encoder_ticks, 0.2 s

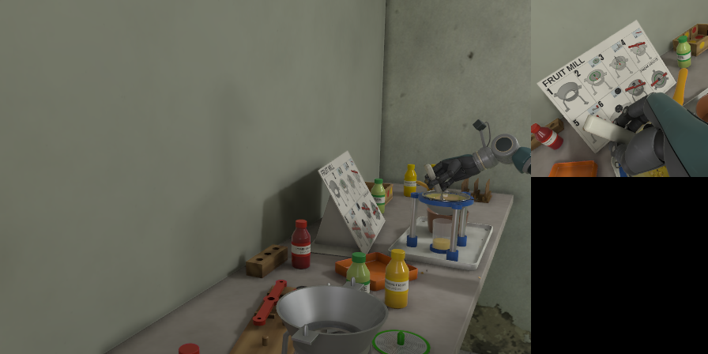R joints 41 24 -23 84 68 -62 39, 654 -33 215, -8 83 -55, 100 4 -9, 0, tips 16 40 121, 23 56 124, 4 54 122, -11 28 86, -21 40 97. Torso joints 733. Base. Camera -640 843 540, 94 -27 -20, -28 -96 -1
2519,2323,1782,3003,2826,1344,2495,0,16,40,121,23,56,124,4,54,122,-11,28,86,-21,40,97,733,0,0,2048

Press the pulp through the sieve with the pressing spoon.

2519,2291,1762,3006,2792,1358,2528,0,19,61,111,21,44,119,5,48,120,-9,33,88,-19,40,95,732,0,0,2048
